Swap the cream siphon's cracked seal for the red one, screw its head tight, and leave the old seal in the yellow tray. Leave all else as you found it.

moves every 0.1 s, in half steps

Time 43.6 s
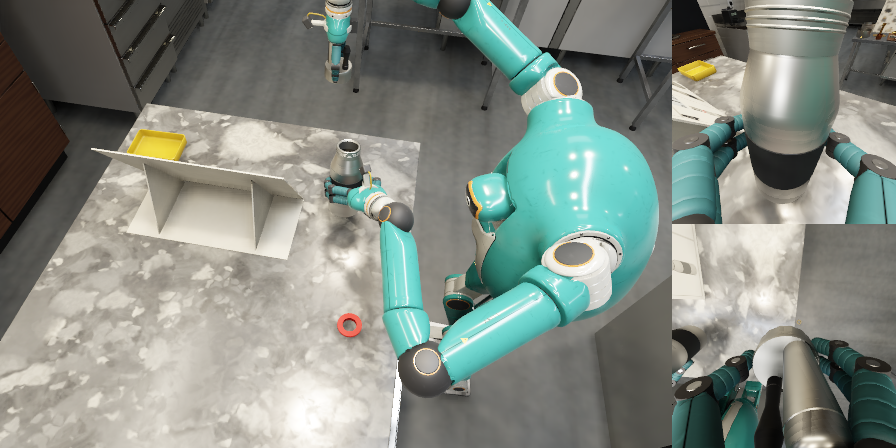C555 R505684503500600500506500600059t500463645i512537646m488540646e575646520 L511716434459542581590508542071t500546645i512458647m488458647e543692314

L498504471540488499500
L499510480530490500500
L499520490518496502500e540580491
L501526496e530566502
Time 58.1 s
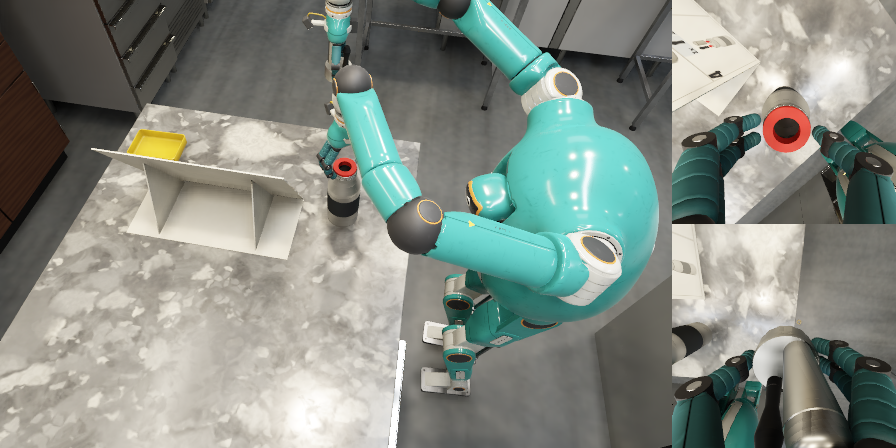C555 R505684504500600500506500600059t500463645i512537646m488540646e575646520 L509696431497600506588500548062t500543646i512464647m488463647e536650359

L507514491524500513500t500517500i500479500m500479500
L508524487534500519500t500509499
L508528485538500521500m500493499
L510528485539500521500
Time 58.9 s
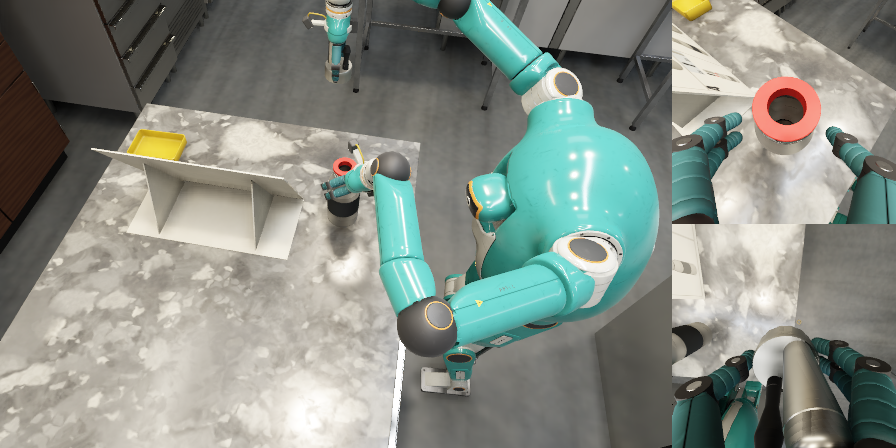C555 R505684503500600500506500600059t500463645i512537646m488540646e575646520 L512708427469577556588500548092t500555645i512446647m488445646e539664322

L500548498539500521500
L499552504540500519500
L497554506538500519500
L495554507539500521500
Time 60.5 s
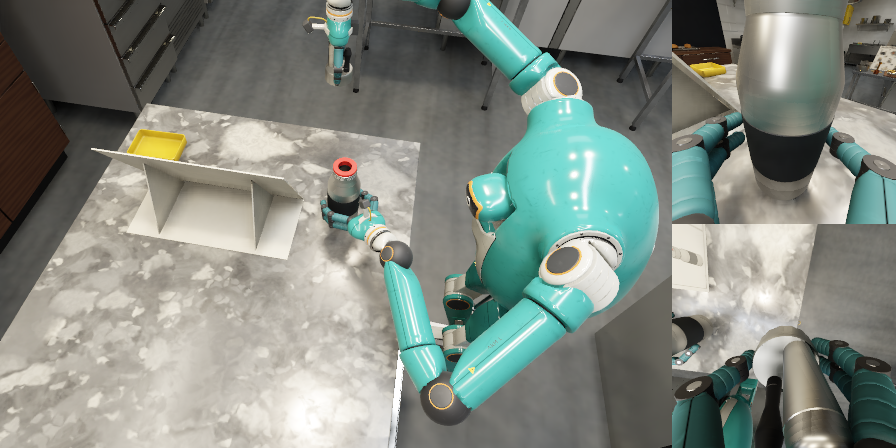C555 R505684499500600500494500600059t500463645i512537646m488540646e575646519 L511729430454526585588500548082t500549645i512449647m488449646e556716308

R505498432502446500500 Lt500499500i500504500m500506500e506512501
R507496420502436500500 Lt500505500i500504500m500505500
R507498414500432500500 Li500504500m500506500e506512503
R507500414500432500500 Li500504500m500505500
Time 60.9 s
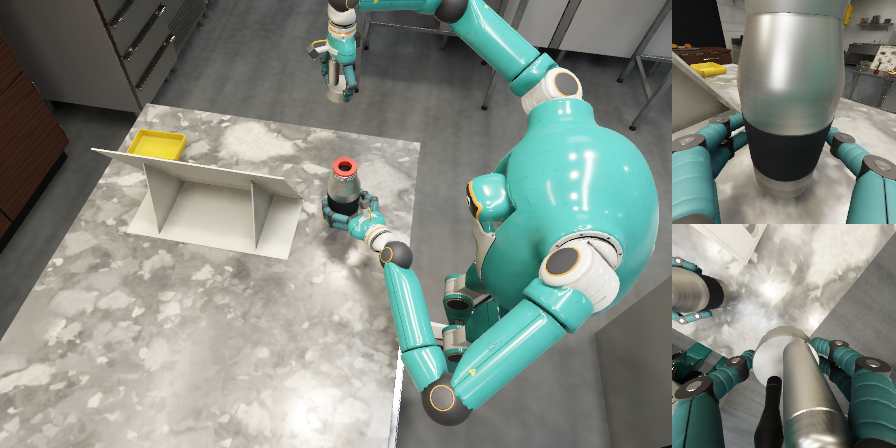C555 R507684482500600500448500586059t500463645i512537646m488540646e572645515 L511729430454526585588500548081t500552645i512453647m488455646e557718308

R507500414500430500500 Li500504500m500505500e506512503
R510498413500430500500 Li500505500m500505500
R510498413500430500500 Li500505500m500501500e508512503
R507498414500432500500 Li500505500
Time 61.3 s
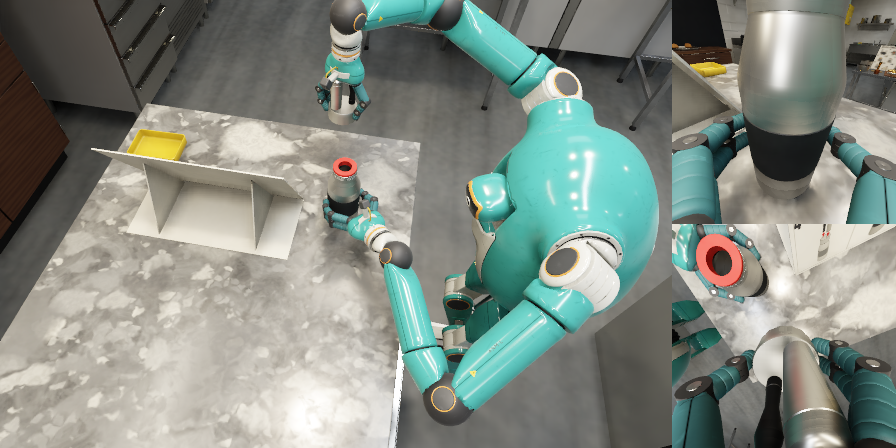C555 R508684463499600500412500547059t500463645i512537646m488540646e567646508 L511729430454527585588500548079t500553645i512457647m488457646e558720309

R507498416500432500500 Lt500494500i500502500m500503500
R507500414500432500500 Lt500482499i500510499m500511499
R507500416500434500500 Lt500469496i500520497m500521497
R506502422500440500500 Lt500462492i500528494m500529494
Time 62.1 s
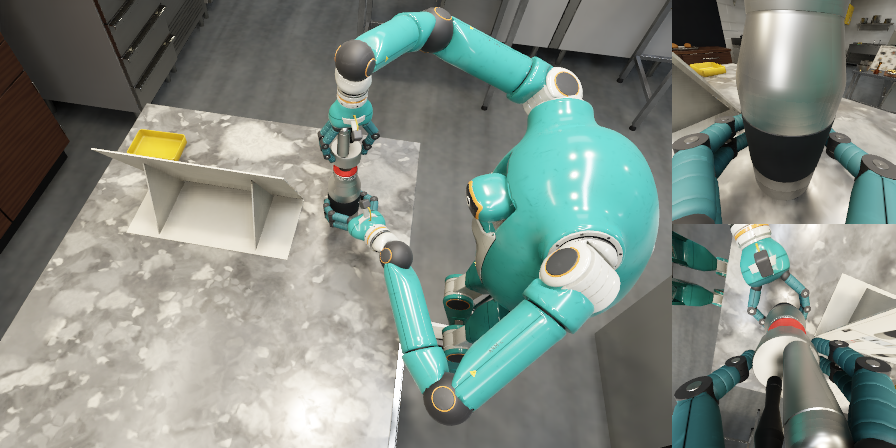C555 R511688434499600499402499480059t500463645i512537646m488540646e558648490 L511729430454527585588500548071t500547645i512458647m488459646e558721309

R500512488
R501506496
hold
R500498500
hold
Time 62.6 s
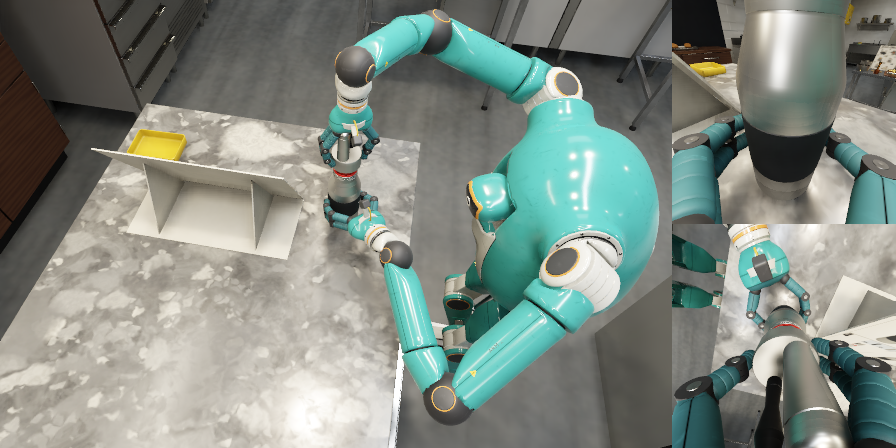C555 R511690433499600499402499481059t500463645i512537646m488540646e557649489 L511729430454527584588500548071t500547645i512458647m488459646e558721309

hold
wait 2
R500500498
R503502496
R503504494
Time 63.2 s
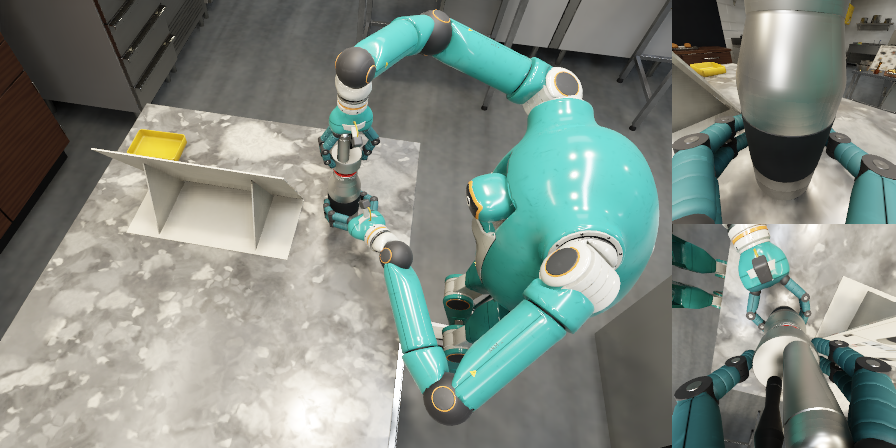C555 R511690432499600499402499481059t500463645i512537646m488540646e557649489 L511729430454527585588500548071t500547645i512458647m488459646e558721309

R503504494
R503506494e500496498
R503508496e500496500
R500506498
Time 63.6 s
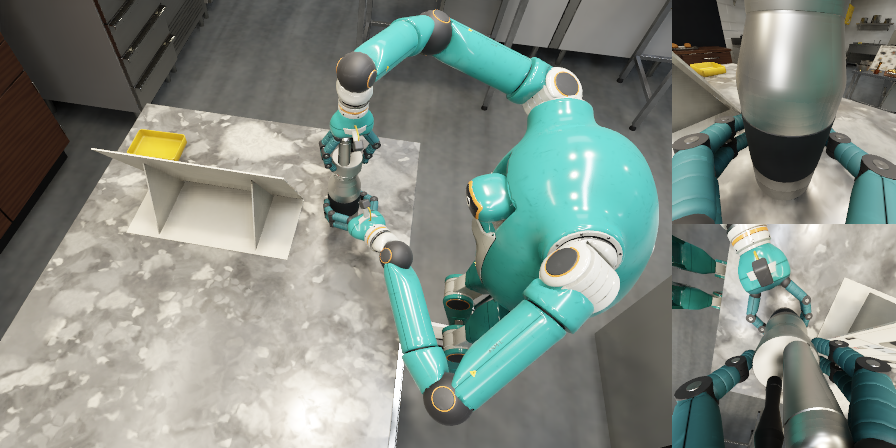C555 R511692431499600499402499481059t500463645i512537646m488540646e557649489 L511729430454527585588500548071t500547645i512458647m488459646e558721309

R500508500
R500510500
R500512500
R500494500
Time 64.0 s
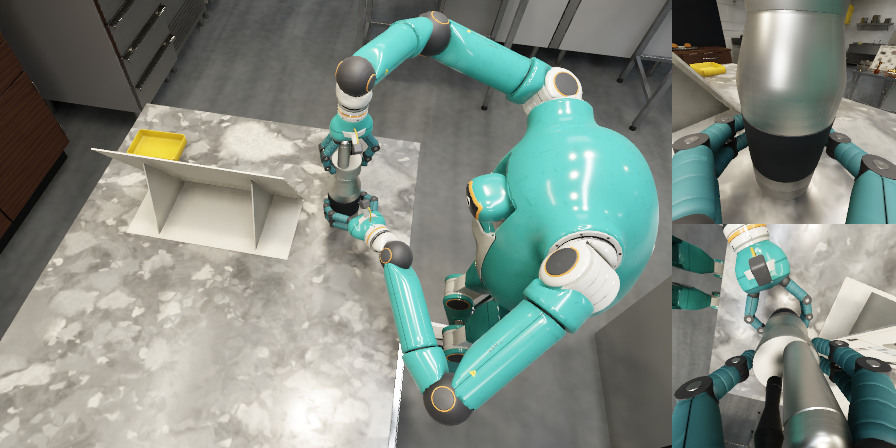C555 R511694431499600499402499481059t500463645i512537646m488540646e557650489 L511729430454527585588500548071t500547645i512458647m488459646e558721309

hold
hold
L500500500
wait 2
R500498498
hold
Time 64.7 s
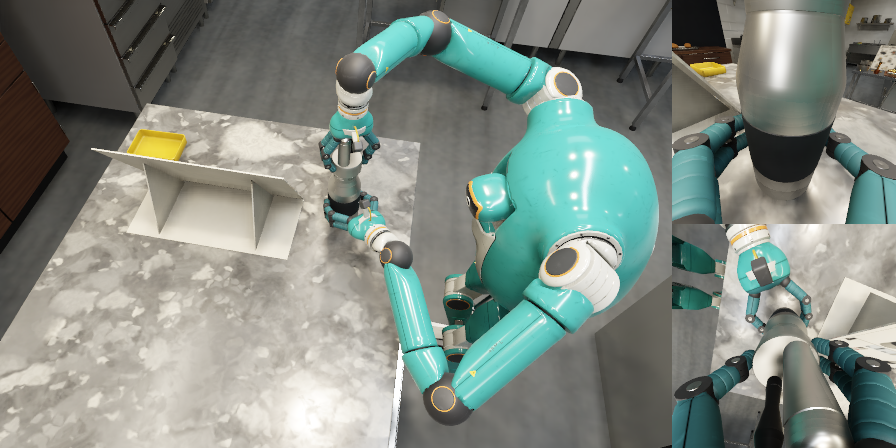C555 R511692431499600499402499481059t500463645i512537646m488540646e557649489 L511729430454527584588500548071t500547645i512458647m488459646e558721309

R503498496
R503500496
R500504498
R500508498
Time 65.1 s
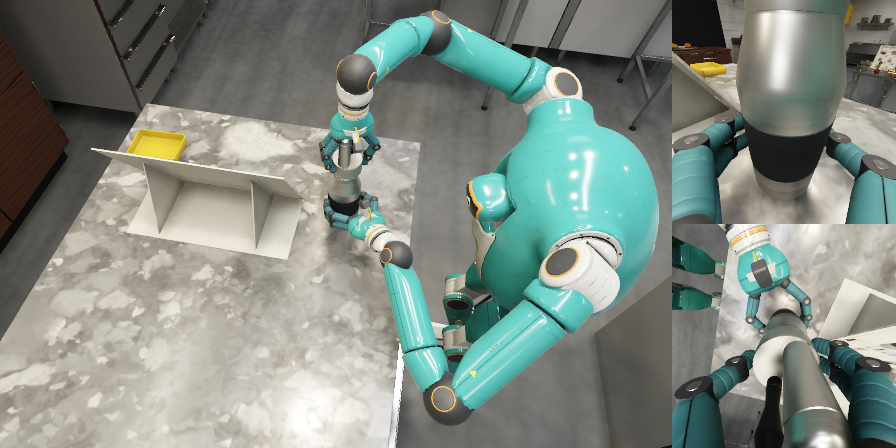C555 R511693431499600499402499481059t500463645i512537646m488540646e557649488 L511729430454527584588500548071t500547645i512458647m488459646e558721309

R500510500
R502508500
R502512498
R500498500
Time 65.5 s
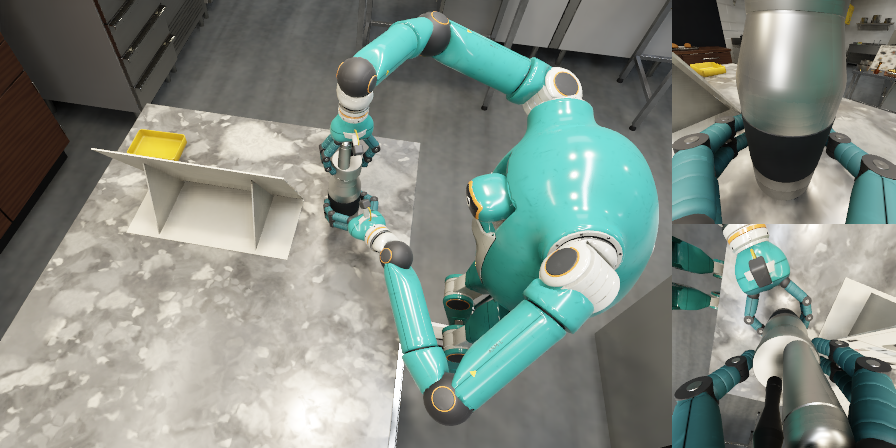C555 R511695431499600499402499481059t500463645i512537646m488540646e557650489 L511729430454527585588500548071t500547645i512458647m488459646e558721309

R500494500
hold
hold
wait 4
R498498500
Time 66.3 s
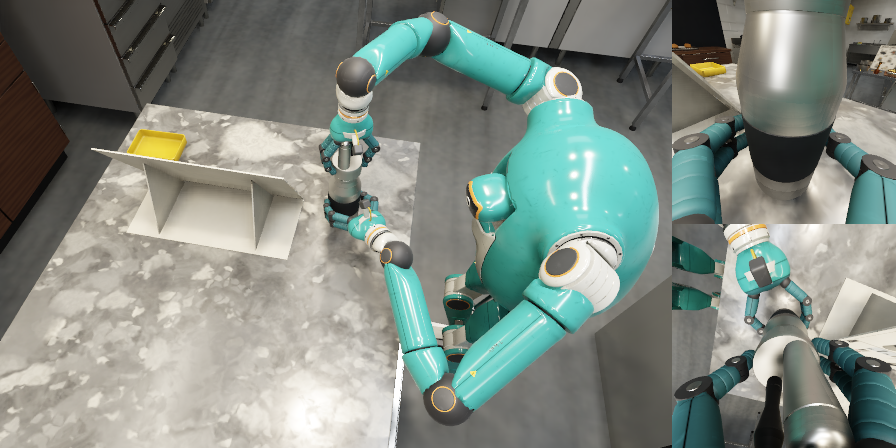C555 R511694431499600499402499481059t500463645i512537646m488540646e557650489 L511729430454527584588500548071t500547645i512458647m488459646e558721309

R498502500
R500506498
R500510498
R500510500
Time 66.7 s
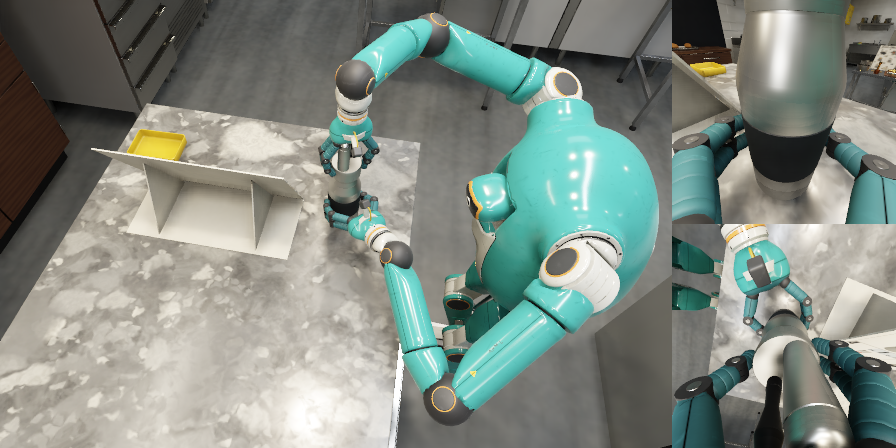C555 R511696430499600499402499481059t500463645i512537646m488540646e557651489 L511729430454527584588500548071t500547645i512458647m488459646e558721309

R500508500
R500508500
hold
R500498500 L500500500
hold
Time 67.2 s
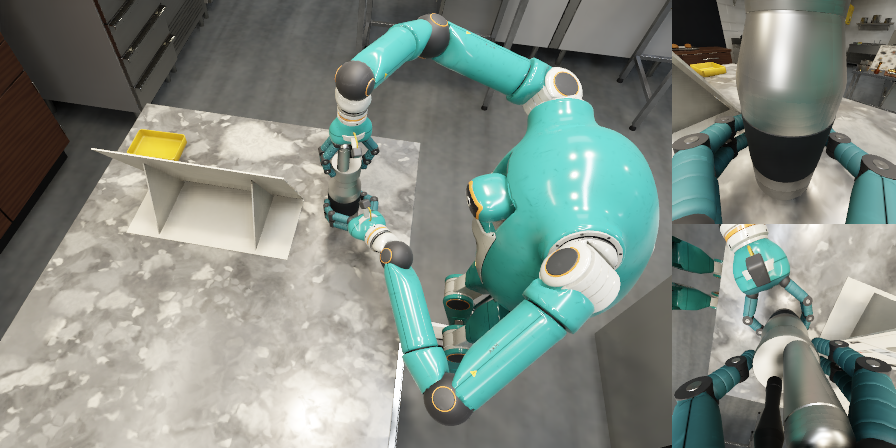C555 R511696431500600500402500481059t500463645i512537646m488540646e557651489 L511729430454527585588500548071t500547645i512458647m488459646e558721309

hold
hold
hold
hold
R500498498498520500500
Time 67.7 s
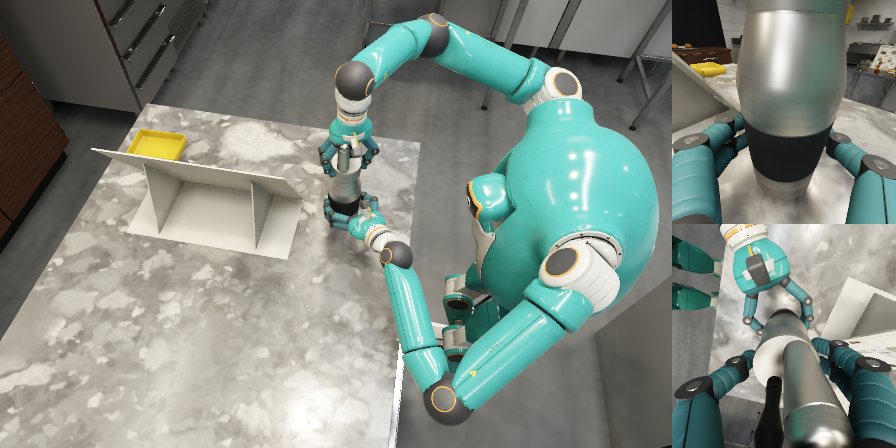C555 R511696431500600500402499483059t500463645i512537646m488540646e557651489 L511729430454527584588500548071t500547645i512458647m488459646e558721309

R500500498498546500500
R500500498498574500500
R500500498498594498500
R500500498498600498500
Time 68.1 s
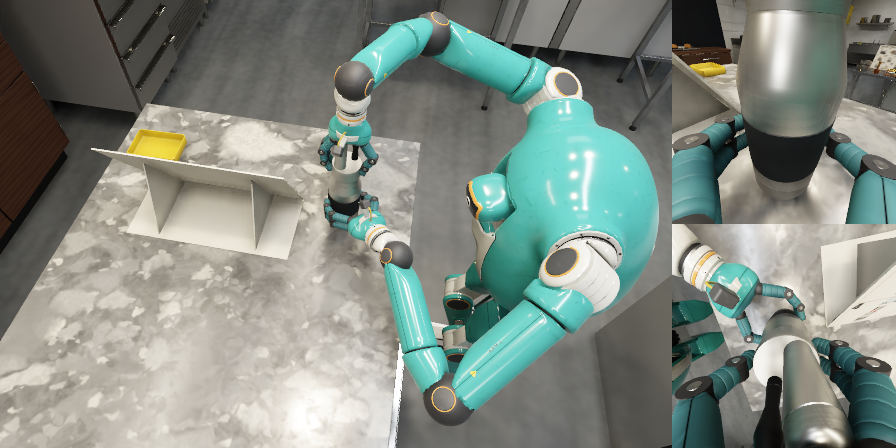C555 R511696430499600499405500531059t500463645i512537646m488541646e557650488 L511729430454527585588501548071t500547645i512459647m488459646e558721309

R500500498498604498500
R500500500498604498500
R500500500496604497500
R502500500496604497500
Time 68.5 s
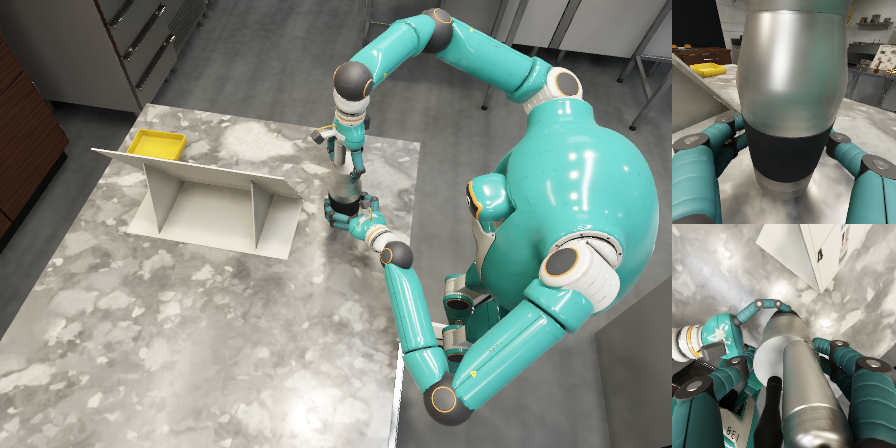C555 R510696431499600500463499593059t500463645i512537646m488541646e558648488 L511729430454526585588501548071t500547645i512459647m488459646e558721309

R502500500496602497500e506484501
R500500498496604497500
R502502498496604497500
R502502498494604499500
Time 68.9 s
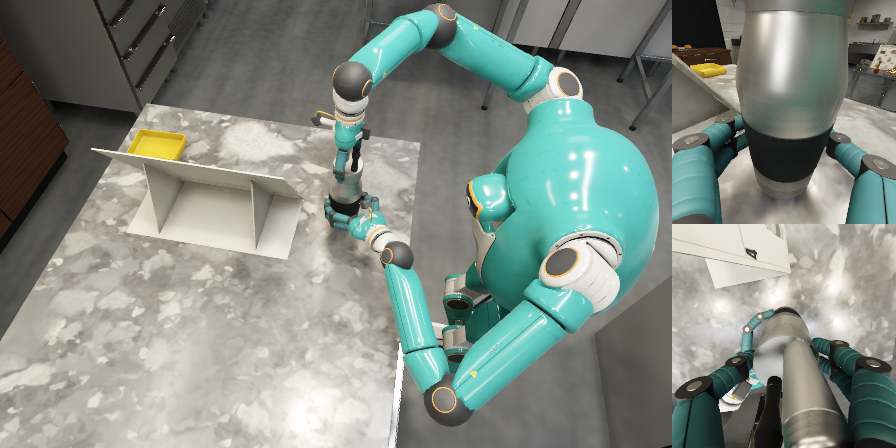C555 R510696431499600501539499592059t500463645i512537646m488541646e559644487 L511729430454526585588501548071t500547645i512459646m488459646e558721309

R502502500494604499500
R502502500496604499500
R500502498496604499500e510482499
R502502498496604499500
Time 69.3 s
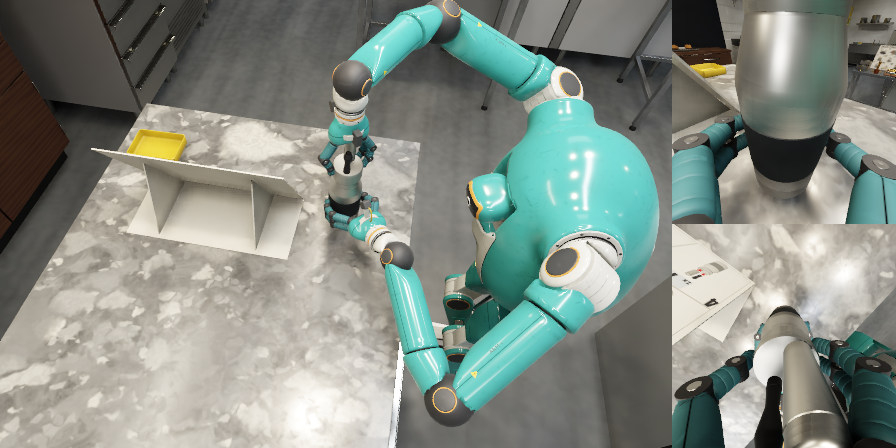C555 R510696432500600501593500538059t500463645i512537646m488541646e560641487 L511729430454526585588501548071t500547645i512459646m488459646e558721309

R502502498496604499500
R502502500496604499500
R502502498496604499500
R502502498498604500500
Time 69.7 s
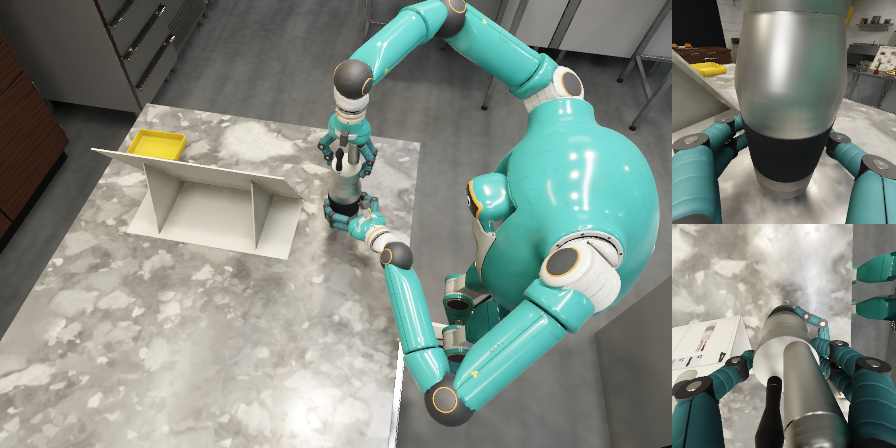C555 R511696432499600500592500461059t500463645i512537646m488540646e562637487 L511729430454526585588500548071t500547645i512458646m488459646e558720309

R503502496498602500500
R503502496496604497500e509478491
R503502496496604497500
R503502496498602498500
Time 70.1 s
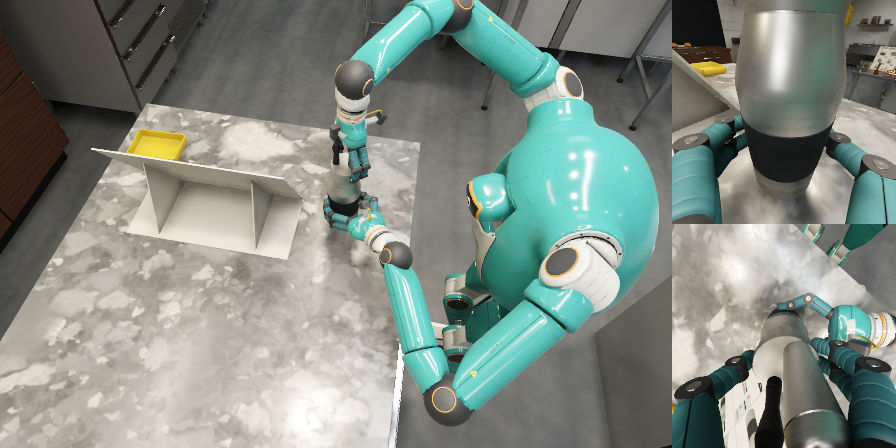C555 R511696432499600500538500407059t500462645i512537646m488540646e564633485 L511729430454527585588500548071t500547645i512458647m488459646e558721309

R503502494498604498500
R501502496496604499500
R501502496496600499500
R501502496496582497500
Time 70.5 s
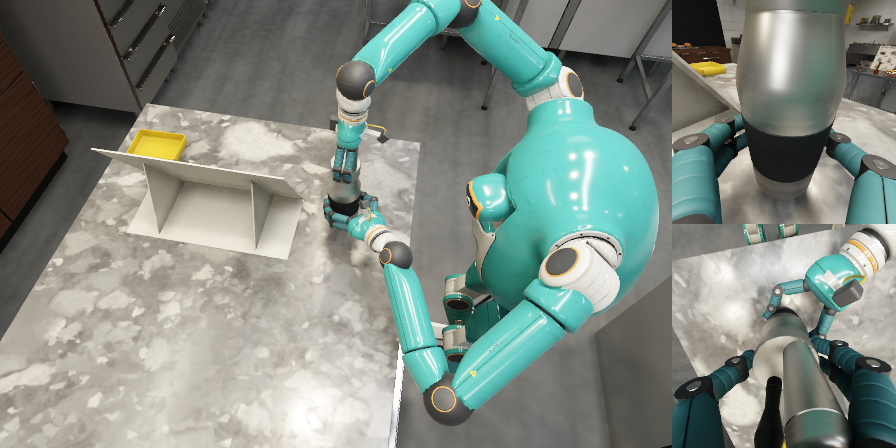C555 R512696431499600500465500406059t500463645i512537646m488540646e567629482 L511729430454527585588500548071t500547645i512458647m488459646e558720309

R499500496498560498500
R498500498498532500500
R498500498498510500500
hold
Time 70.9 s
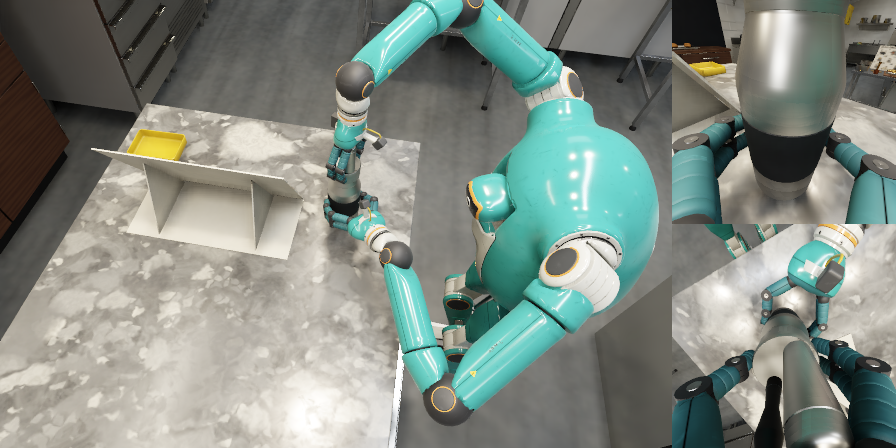C555 R511696431500600500446500416059t500463645i512537646m488540646e567627481 L511729430454527585588500548071t500547645i512458647m488459646e558721309

hold
Rt500519496i500486498m500485498
Rt500499500i500499500m500499500
Rt500499500i500501500m500501500
R500498500498498500500t500498500i500503500m500503500
R498492500498490500500t500498500i500504500m500504500
R496486499500480500500t500493500i500509500m500508500
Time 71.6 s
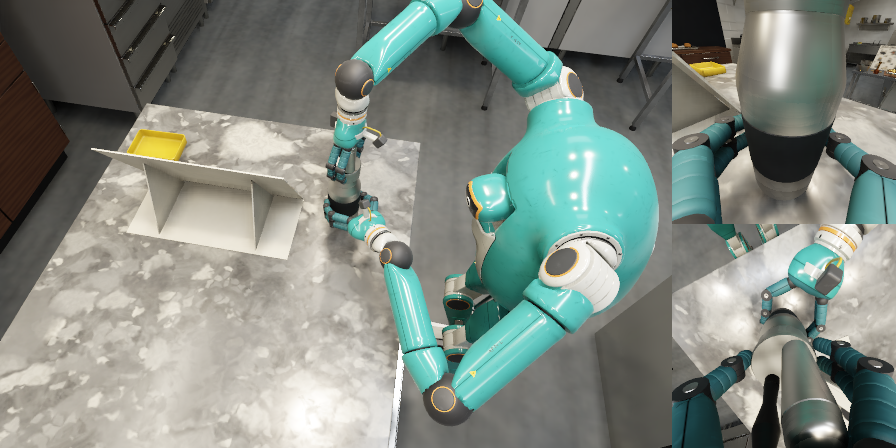C555 R511695431500600499451499413067t500457645i512540646m488543646e567627481 L511729430454527585588500548071t500547645i512458647m488459646e558721309

R496490499500464500500t500493500m500505500
R498498500500450500500t500494500m500502500
R500502502500428502500t500498500i500502500
R500500500502406502500
